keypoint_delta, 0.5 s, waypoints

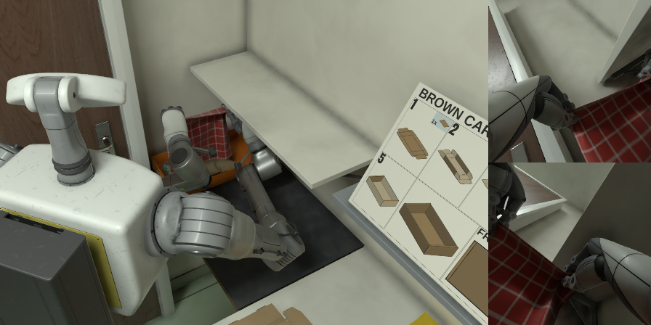R -58 836 1294, -59 -9 81, 5 -100 -7, 0, tips 17 41 135, 26 54 136, 6 52 136, -11 51 131. L -221 819 1199, -28 51 81, 17 86 -48, 0, tips 17 -42 135, 25 -53 135, 7 -53 136, -11 -51 132. Base. Camera 1108, 0 64 77, 100 1 0

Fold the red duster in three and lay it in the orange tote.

R494499521500501500499501501t502518494i497489496m499494497r500500500 L495502522495497500495497500t502483494i498508497m499506497r500500500 B500500500
